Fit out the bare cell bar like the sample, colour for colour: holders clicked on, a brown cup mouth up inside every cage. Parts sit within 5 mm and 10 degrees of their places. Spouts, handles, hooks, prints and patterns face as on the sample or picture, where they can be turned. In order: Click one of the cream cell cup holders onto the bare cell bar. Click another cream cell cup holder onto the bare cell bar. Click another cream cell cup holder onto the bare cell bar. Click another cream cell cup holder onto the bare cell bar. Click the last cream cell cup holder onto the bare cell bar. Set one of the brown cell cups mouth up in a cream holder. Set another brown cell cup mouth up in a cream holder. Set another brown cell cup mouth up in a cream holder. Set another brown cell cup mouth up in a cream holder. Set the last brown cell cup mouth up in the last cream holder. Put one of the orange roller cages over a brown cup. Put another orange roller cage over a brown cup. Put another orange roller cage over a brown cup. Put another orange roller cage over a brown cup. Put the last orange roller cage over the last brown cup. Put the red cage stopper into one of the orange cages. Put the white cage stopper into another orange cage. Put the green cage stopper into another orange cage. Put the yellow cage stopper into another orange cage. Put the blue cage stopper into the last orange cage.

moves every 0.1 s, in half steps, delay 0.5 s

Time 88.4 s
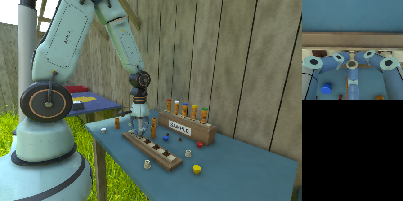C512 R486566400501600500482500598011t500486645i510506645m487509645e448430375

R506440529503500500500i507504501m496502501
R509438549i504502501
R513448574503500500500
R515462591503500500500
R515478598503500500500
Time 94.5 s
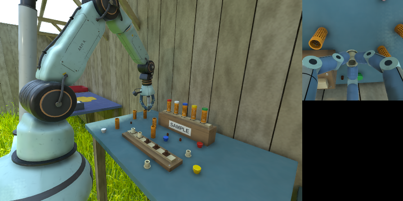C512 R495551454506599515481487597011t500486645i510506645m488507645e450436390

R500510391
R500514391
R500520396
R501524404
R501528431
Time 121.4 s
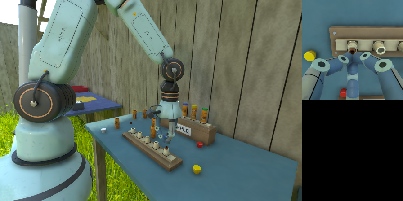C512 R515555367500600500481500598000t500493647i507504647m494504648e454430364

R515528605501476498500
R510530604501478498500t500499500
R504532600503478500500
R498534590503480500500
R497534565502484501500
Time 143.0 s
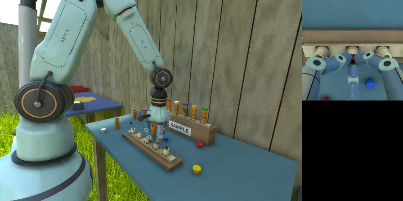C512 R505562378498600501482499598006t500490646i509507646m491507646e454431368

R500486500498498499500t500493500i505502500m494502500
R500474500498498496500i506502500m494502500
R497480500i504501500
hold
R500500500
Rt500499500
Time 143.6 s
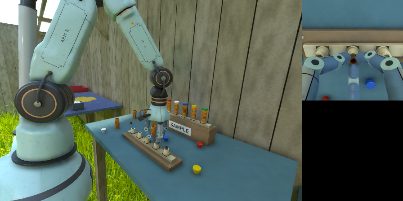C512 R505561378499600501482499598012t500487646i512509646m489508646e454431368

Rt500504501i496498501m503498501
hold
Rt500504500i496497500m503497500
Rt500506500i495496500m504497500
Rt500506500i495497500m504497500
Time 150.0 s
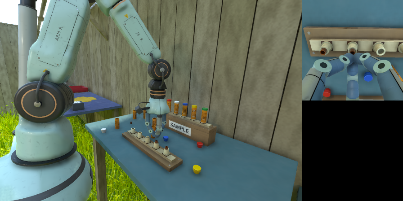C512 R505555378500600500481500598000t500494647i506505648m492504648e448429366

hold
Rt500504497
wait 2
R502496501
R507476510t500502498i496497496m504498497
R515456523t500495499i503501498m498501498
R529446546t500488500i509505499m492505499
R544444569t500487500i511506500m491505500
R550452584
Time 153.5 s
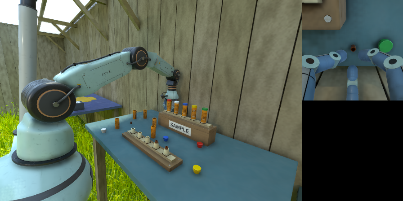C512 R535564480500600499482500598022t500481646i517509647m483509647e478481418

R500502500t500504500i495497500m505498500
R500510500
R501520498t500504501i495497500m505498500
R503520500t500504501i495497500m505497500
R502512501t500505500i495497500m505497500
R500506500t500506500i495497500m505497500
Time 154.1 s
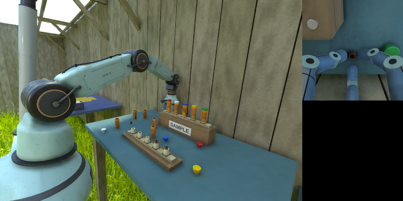C512 R535569480500600500482500598022t500481646i516509647m483509647e479484419

Rt500502499i497499499m502498499
Rt500505497i493496496m506496496
Ri493496495
Ri494496496
hold
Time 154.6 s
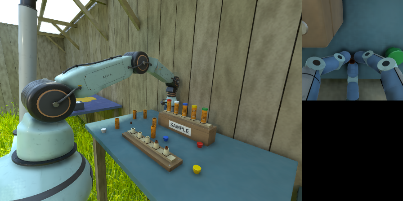C512 R535573481500600500482500598008t500487647i510505648m490506647e479486419

hold
R498476499
R497446498
R492420497
R486406492
R476402485
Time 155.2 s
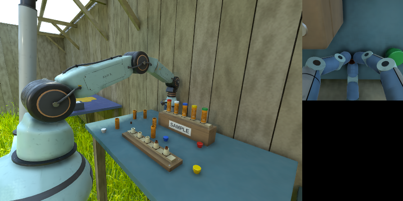C512 R535573480500600500482500598006t500488647i509505647m490506647e479486419

R467406478
R455416467
R445428457
R436446448
R432462440
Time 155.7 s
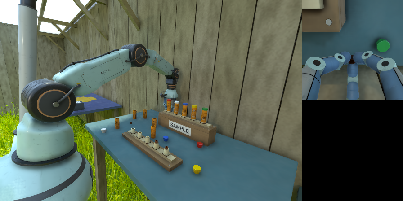C512 R533557479500600500482500598006t500488647i509505647m490506647e476476416

R432480430
R435496423
R439510418
R445518413
R453526409
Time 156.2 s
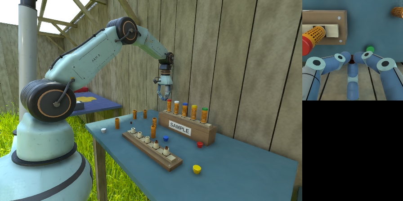C512 R520536469501600500482500598006t500488647i509505647m490506647e465453405

R460532406
R467534406
R475534402
R482534400
R489534400499498502500
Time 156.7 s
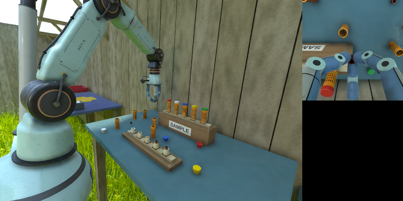C512 R502536448501600501482500598006t500488647i509505647m490506647e452436388

R496536400
R500538401
R506536408
R510536415
R509532437
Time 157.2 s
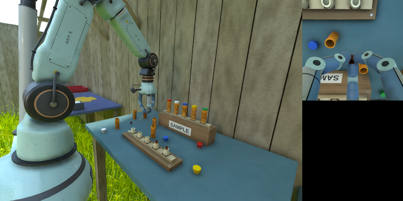C512 R494546421500600501482499598006t500488647i509505647m490506647e444429375

R508526462
R505516484
R501506496
hold
hold
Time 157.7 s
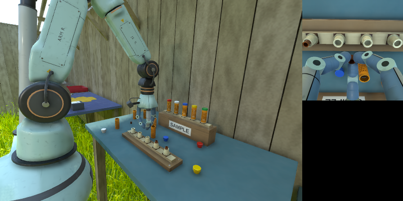C512 R495556395500600501481499598006t500488647i509505647m490506647e444428370

R500502500
R500506500
R500510500
R500510500
R500508500
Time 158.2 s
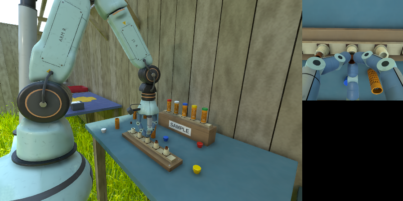C512 R496560389500600500481500598006t500488647i509505647m490506647e447429370

R500506500
R500506500
R500508500
R500506500
R500504500i495498498m505496497
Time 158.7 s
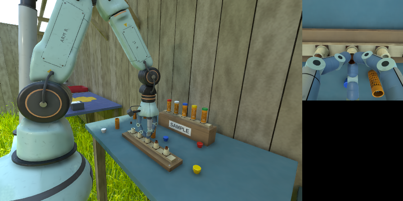C512 R496562389500600500481500598006t500488647i509505647m490506647e448429370

hold
hold
R500502500t500502499i497499499m503498499
Rt500499500i500499500m500500501
R500502500t500498500i502501500m498501500
R500498500t500496500i504502500m496502500
R501484498t500493500i507504500m494504500
R502472497t500495500i506504500m494503500
R501480498m496502500
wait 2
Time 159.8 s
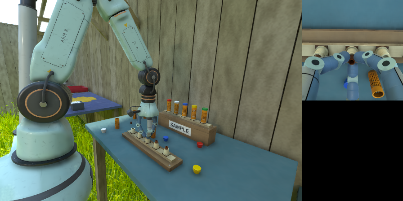C512 R496562389500600500481500598009t500486647i510505647m489506647e449429370

hold
Rt500505500i495497500m505497500
hold
Rt500505500
Rt500505500i495497500m505497500
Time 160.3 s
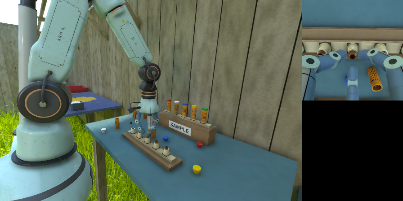C512 R496558389500600500481500598022t500481647i517509647m483510647e445428369

Rt500505500i495497500m505497500
Rt500505500i495497500m505497500
Rt500505500i495497500m505497500
Rt500505500i495497500m505497500
Rt500503498i495497497m505497497
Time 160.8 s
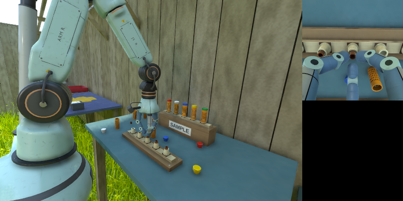C512 R496558389500600500481500598012t500486647i512507647m488507647e445428369

R500504500t500507497i491495495m508495495
R500508500t500506497i493496496m507496496
R500514500
R500518500t500505498
R500518500t500508496i489494494m511494494
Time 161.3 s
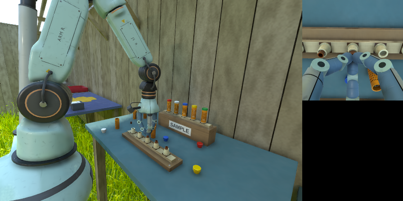C512 R496558389500600500481500598000t500492648i507504648m493504648e445428369

R501518498t500509495i488493493m512493493
Rt500510495i487493493m513493493
R501512498t500511495i486493492m514493492
R501488498t500512494i485492491m515492491
R501466498t500513493i484491490m516491490
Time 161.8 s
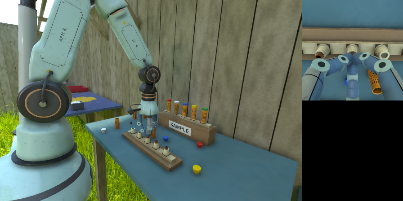C512 R496560389500600500481500598000t500493647i506503647m494504647e447429370

R498468499t500513493i483490489m517490489
Rt500514492i482490488m518490488
Rt500515492i481489487m519489487
R502500501t500515491i480489486m520489486
R499498504
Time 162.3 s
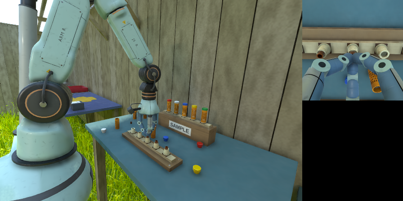C512 R496558389500600500481500598000t500493647i506503647m494503647e446429369

R493496517t500509494i487492490m513492490
R486494537t500496498i500500497m499500497
R476500564t500488499i510506499m489505499
R466508584t500488500i511506500m489506500
R463514592
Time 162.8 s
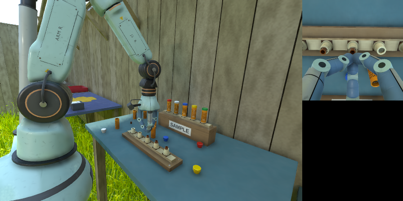C512 R496555389500600500481500598000t500494647i506503647m495503647e443427368

R463516594i505503501
R463516594
R461518593
R460520595
R462522596
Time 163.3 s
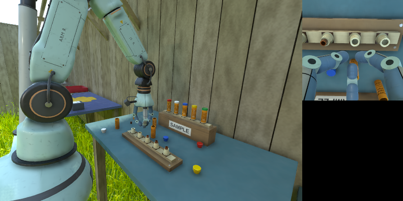C512 R490555405500600499481501598017t500482646i514508646m486507646e443428371

R463522594
R463524592
R465528588
R469530579
R479528556
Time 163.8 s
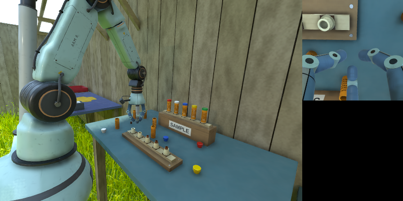C512 R479560431500600499481501598023t500480646i517509646m483509646e446432383

R485524534
R494514515
hold
R500500500
hold
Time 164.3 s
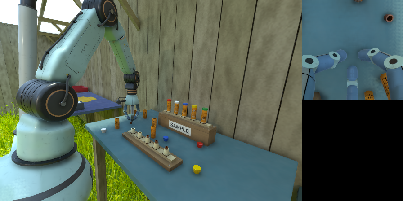C512 R470567454500600499481501598023t500480646i517509646m483509646e447440400

R500502500t500504500i496498500m504498500
R502512501
R502522501t500504500i496498500m504498500
R500520503t500504500i496498500m504498500
R500514500t500504500i496498500m504498500
Rt500504500i496497500m504498500
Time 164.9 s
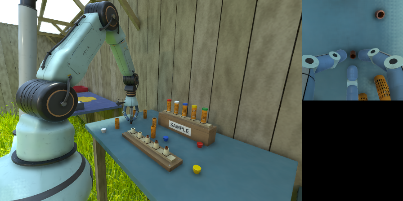C512 R469570457500600500481500598023t500480646i517509646m483509646e447443404

Rt500504500i496497500m504498500
R500500500t500501500i498499499m502499499
Rt500503498i494497496m505497497
Rt500504497m506497496
Rm505497497
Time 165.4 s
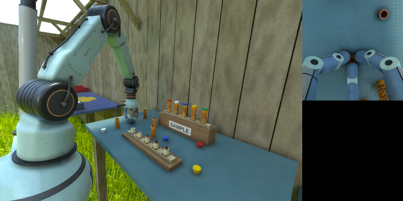C512 R469574458500600500481500598010t500487646i511507647m488506647e449445406

hold
hold
R511492481
R524482458
R533474435
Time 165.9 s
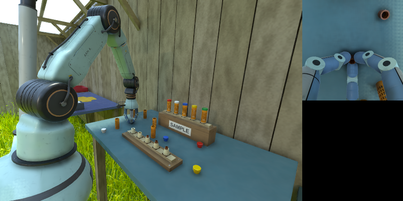C512 R469574457500600500481500598007t500488646i510506646m490505646e449445406

R540468422
R541466414
R536466410
R530464408
R529466407
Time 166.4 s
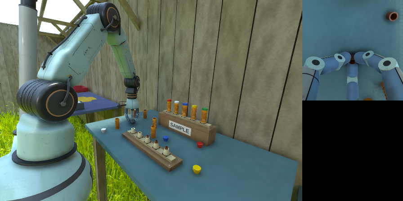C512 R471572453500600500481500598007t500488646i510506646m490505646e449443403

R525468405
R521472404
R513484411i496496498
R509494420
R506508445
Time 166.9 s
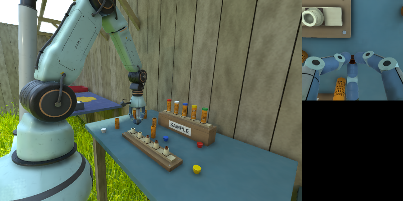C512 R481563429500600501481499598007t500488646i510506646m490505646e448434385

R504518471
R501514488
hold
hold
R500504500
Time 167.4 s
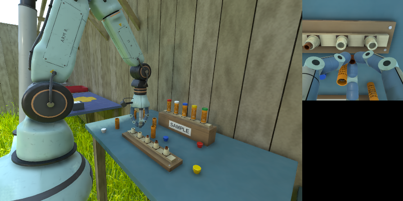C512 R486557404500600501481499598007t500488646i510505646m490505646e442428371

R501508498
R501510498
R498508499
R497506500
R500506500
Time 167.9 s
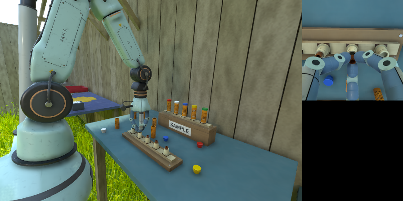C512 R487560400500600500481500598007t500488646i510505647m490505646e443428371

Rt500503499i494497497
R500504500
hold
R500502500
hold
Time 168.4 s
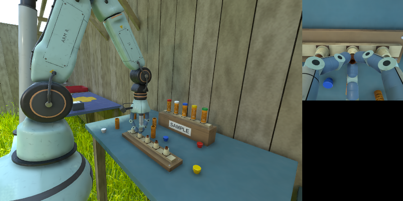C512 R487562400500600500481500598007t500488646i510505647m490505646e445429373

hold
Rt500502499i497499499m502499499
R500500500t500501500i499500500m501500500
Rt500498500i502501500m498501500
R500496500t500495500i504502500m496502500
R501484498t500493500i506503500m494503500
R501474498t500495500i505503500m495503500
R500480500
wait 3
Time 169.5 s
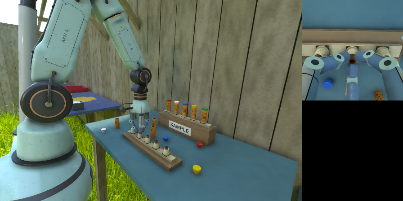C512 R487562400500600500481500598011t500486646i512506647m489506646e445429372

Rt500504500i495498500m504498500
hold
Rt500504500
Rt500504500i495497500m504498500
Rt500504500i496497500m504498500
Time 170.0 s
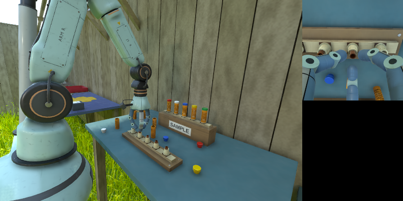C512 R487558400500600500481500598022t500481646i517509647m484509646e442428370

Rt500504500i495497500m504498500
Rt500504500i495497499m504498500
Rt500504500i495497500m504498500
Rt500504500i496498500m504498500
Rt500505500m505498500
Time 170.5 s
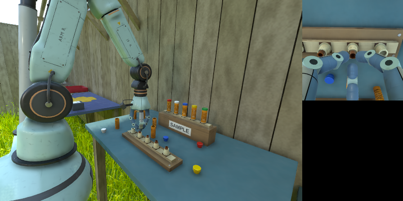C512 R487558400500600500481500598012t500486646i512507647m488507646e442428370

Rt500501499i497498498m502499499
R500504500t500504498i493496496m506496497
R500510500t500505497m507496496
R500514500t500505498
R500518500m506497497
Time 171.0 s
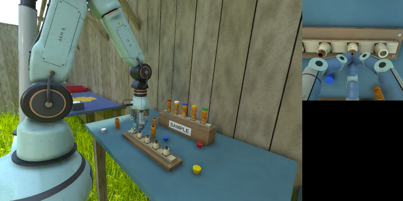C512 R487558400500600500481500598001t500491647i506504648m492504647e442428370

R500520500
R503518500t500506497i489494495m508495495
R504518498
R504512498
R504490498
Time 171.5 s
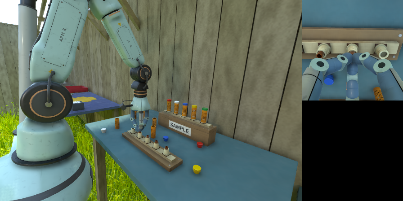C512 R487559400500600500481500598000t500492647i506503647m493503647e443428371

R504466498
R501468498t500507497i490494494m509496495
R500486500i489493493m511495494
Rt500509495i488493492m512494493
Rt500510495i487492491m513494492
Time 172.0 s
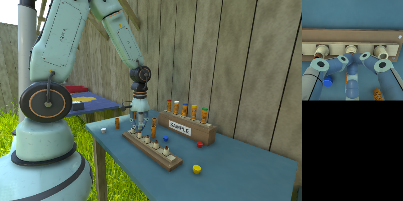C512 R486560400500600500481500598000t500493646i506504647m494503647e444428372

R499502502i486492491m514493492
R490518503t500511494i485491490m515493491
R485532504t500505497i492495495m507497496
R490530503t500503498i494496497m505498497
R497520500i495496497
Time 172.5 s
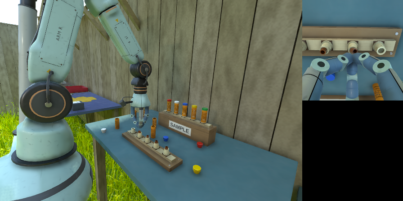C512 R487555400500600500481500598000t500493647i505503648m493503647e440427369

R500518497i494496496
R501522498t500507497i489493493m510495495
R501524498t500508496i488492492m511494494
R502524497t500508496i487492492m513493494
R504522498t500510496i485491491m514492493
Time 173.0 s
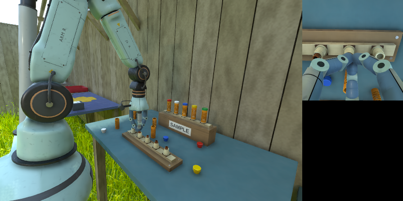C512 R485560401500600500481500598000t500492647i505503648m493503647e442428371

R505522496t500510496i484490490m515491492
R507520498t500511495i483489489m516491491
R507516498i482488488m517489491
R507490498t500511494i481487487m517489490
R506466499t500512493i480487485m518488488
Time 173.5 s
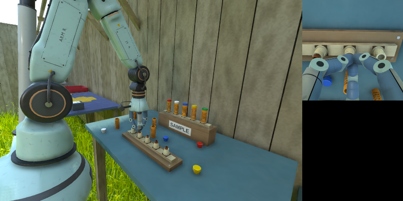C512 R485560401501600500481500598000t500494645i505504647m493504646e443428372

R503468500t500514492m519489487
Rt500515491i479487483m520488485
Rt500516491i478487483m521488485
Rt500517490i477486482m522488484
hold
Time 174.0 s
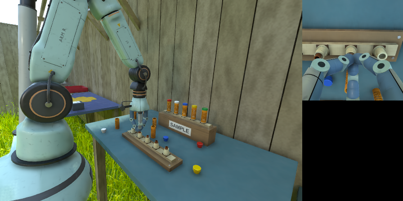C512 R486559400500600500481500598000t500494646i505504648m494503647e442428371

R496506499498500493500t500510493i485491487m515492489
R492512501496500485500t500497498i500499495m501500496
R492514504493500480500t500488500i511506499m490506500
R495516504492500477500t500487501i512506500m489506501
R496516502493500475500
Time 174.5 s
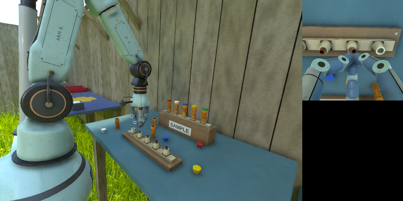C512 R486555400500600500481500598000t500494646i505503648m494503647e440427369

R494514501493500475500t500496501i505503501m495503501
R494514501494500478500
R499514502495500484500t500501500m500501500
R502514501499500492500
R502512501
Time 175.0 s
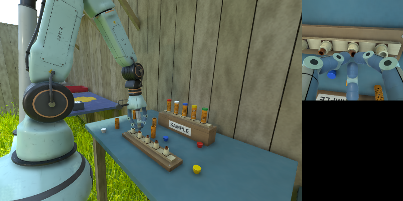C512 R486558401514599495482508598013t500484646i512507646m488507646e438427370

hold
hold
hold
Rt500505500i496498500m504497500
hold
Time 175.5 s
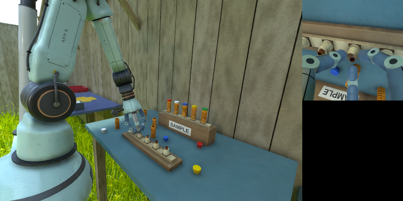C512 R485562401531595490484515597023t500481647i517510647m483510647e439427373

Rt500505500i496498500m504497500
Rt500505500i495497500m505497500
Rt500500499m505498500
Rt500499500i495497500m505497500
Ri495497500m503498500
Rt500501500i498499499m502499499
